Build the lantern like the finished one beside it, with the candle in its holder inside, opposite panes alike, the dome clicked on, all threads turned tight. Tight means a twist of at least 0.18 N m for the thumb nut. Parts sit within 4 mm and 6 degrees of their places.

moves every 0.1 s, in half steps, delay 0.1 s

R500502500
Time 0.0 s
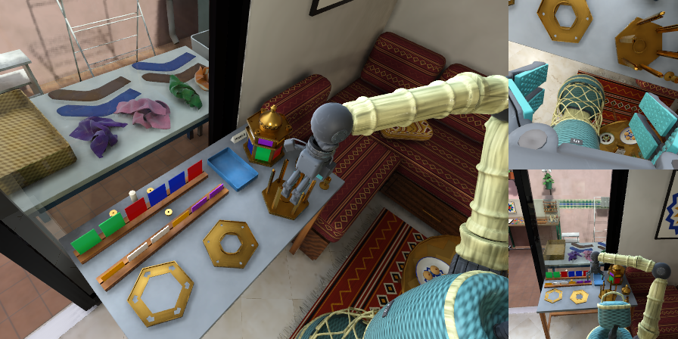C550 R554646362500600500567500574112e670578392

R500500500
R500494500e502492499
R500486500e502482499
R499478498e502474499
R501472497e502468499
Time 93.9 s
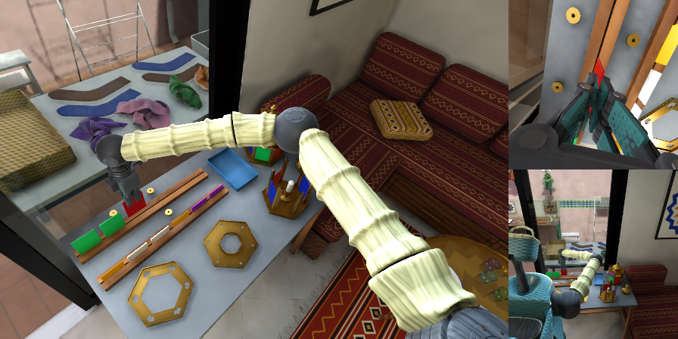C550 R425697374500600500574500433002e541612380

R510436501e512468507
R521448503
R532456505
R549468505
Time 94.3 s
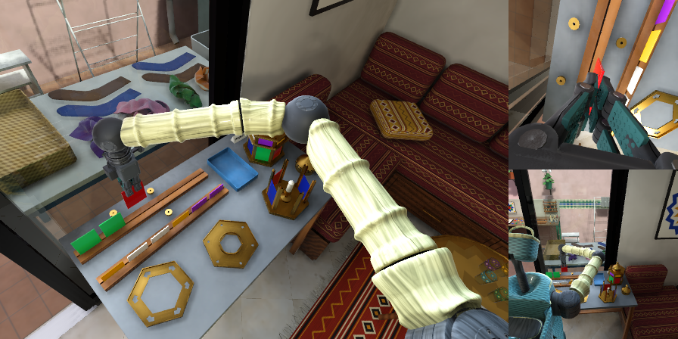C550 R430682375500600500574500433002e548602382

R560476508e561486519
R575482512e575490522
R587486511e585494522
R595482513e595488520
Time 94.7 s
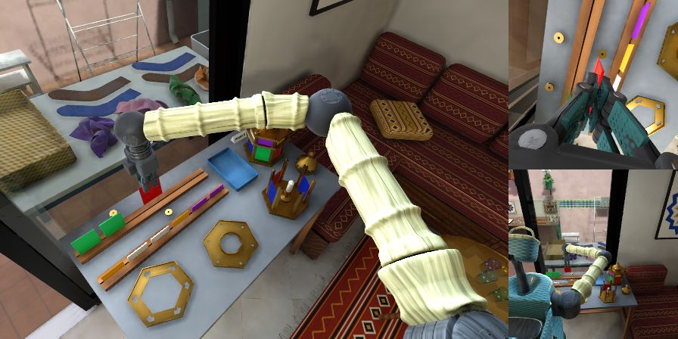C550 R446678377500600500574500433002e564599387

R601486514e598488516
R605482516e600490512
R605482516e602492509
R604484515e606490504
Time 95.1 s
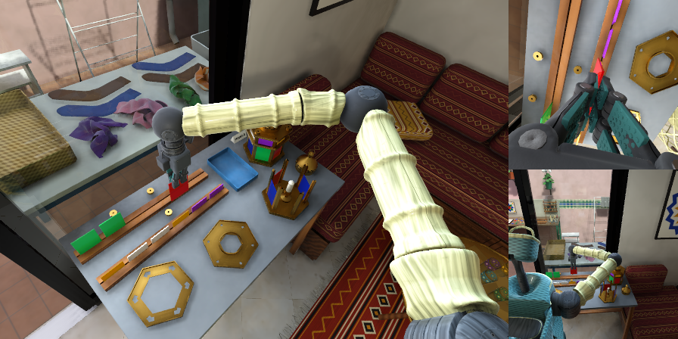C550 R466675380500600500574500433002e581597390

R604484515e603494499
R604484515e602496494
R604482515e606494489
R604482515e605500485
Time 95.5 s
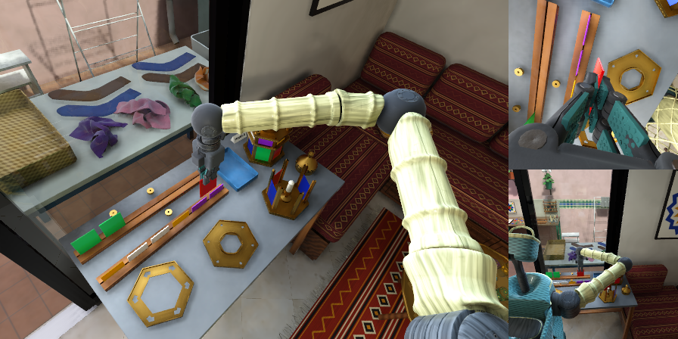C550 R492671384500600500574500433002e611596389

R602482516
R602482516
R604484515
R604486515e602508465
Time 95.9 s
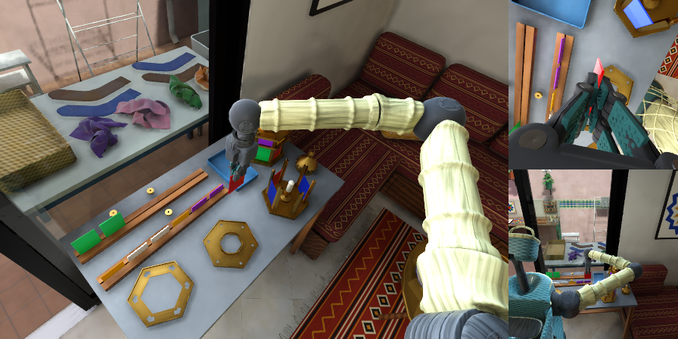C550 R515667388500600500574500433002e635595383

R604486515500502500500e603516460
R604488515e598518456
R604490515
R604494515
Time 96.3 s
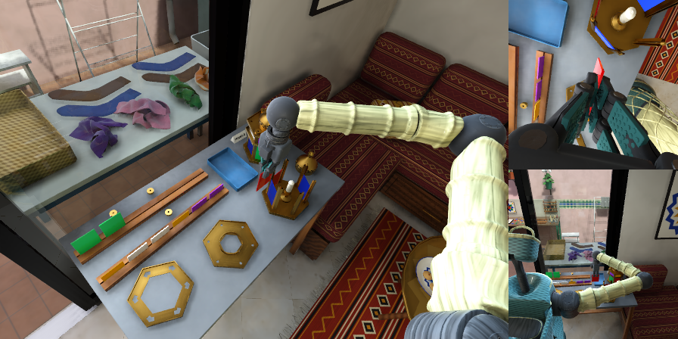C550 R538665391499600500574501432002e657599373

R602496516
R598498514
R593498512
R580498511
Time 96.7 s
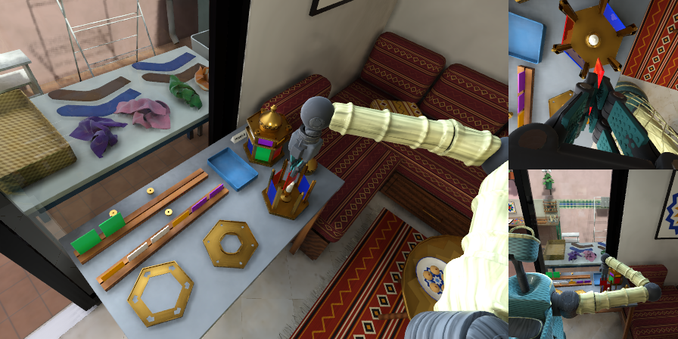C550 R560664394499600500574501432002e676603360

R567498510
R552498509
R539500505
R526504502
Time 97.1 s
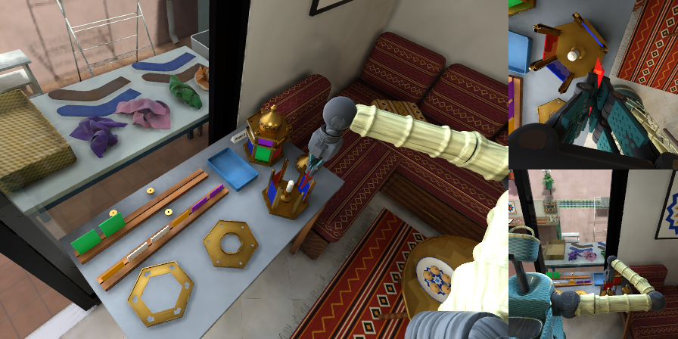C550 R573664396499600500574500432002e685606352

R514508500
R504506499
hold
hold
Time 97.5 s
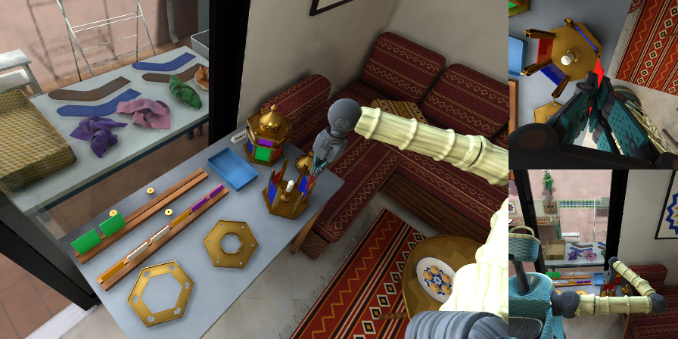C550 R575666397500600500574500432002e687606351

hold
R499502498
R501506497
R501508497
R499508498
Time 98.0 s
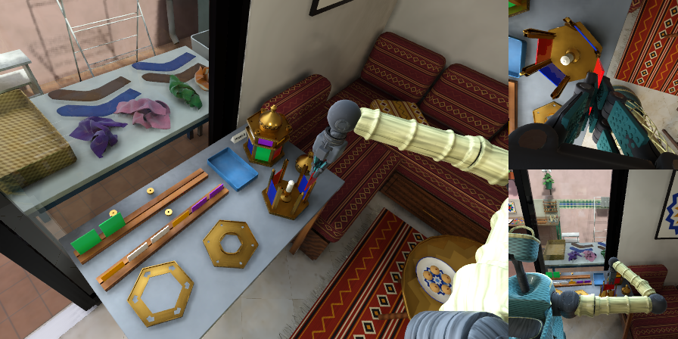C550 R575667396500600500574500432002e687607351

R497508499
R499508498
R499508498
R501508497
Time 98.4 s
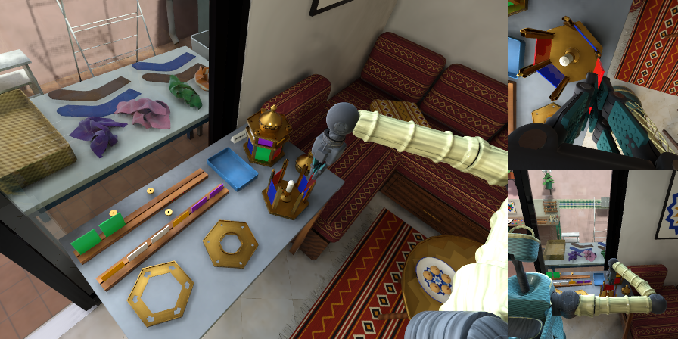C550 R575669397500600500574500432002e687607351

R500508500
R500508500
R499510498
R499510498
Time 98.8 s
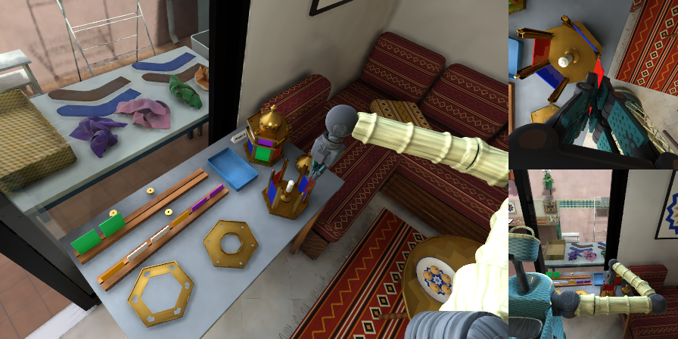C550 R575671397500600500574500432002e687607351

R499506498
hold
hold
hold
R499518498
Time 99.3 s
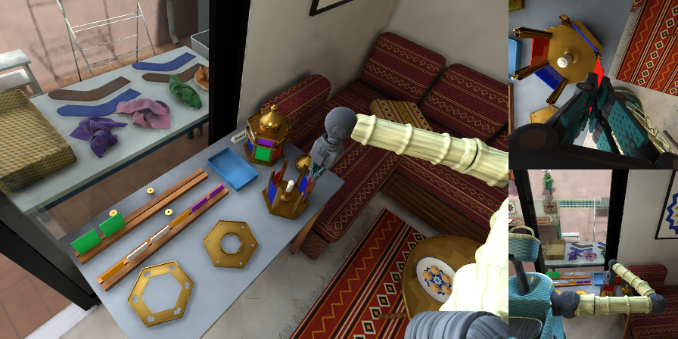C550 R575673397500600500574500432002e687607351

R499540498
R499558498
R499570498
R499576498
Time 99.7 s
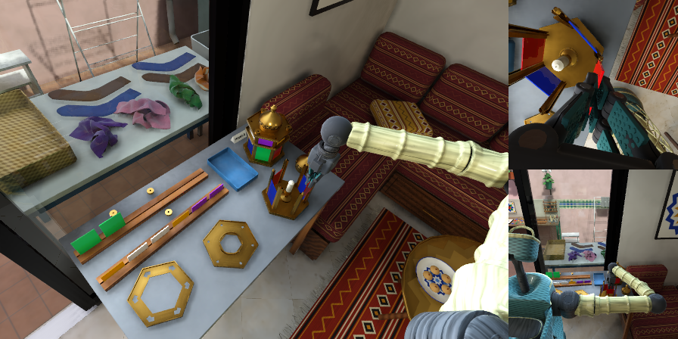C550 R575685397500600500574500432002e685608352

R499574498
R501568497
R501556497
R502540499
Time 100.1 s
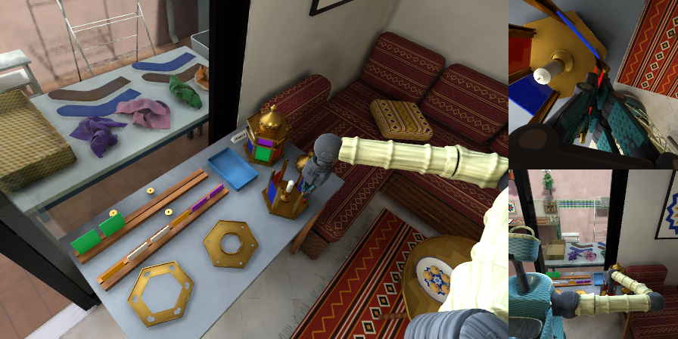C550 R575699397500600500574500432002e683608354

R499524498
R499518498
R499516498
hold
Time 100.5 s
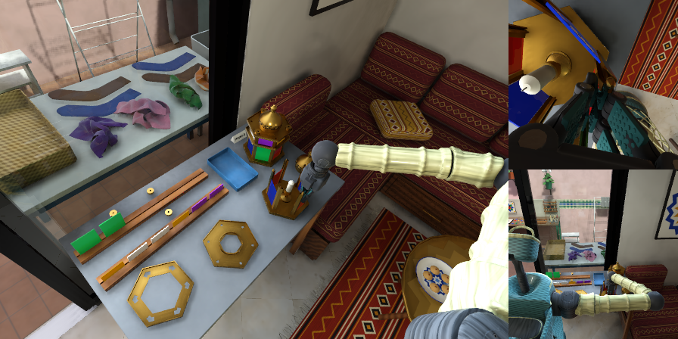C550 R575706397500600500574500432002e682608356

hold
R501498497
hold
R499500498500500500514
hold
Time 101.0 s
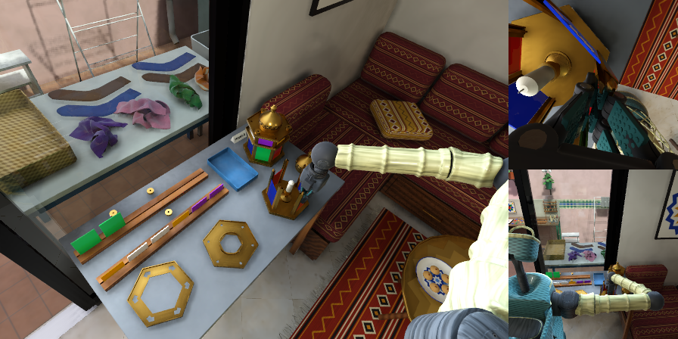C550 R575706396500600500574500433003e682609356

R500498500
hold
hold
hold
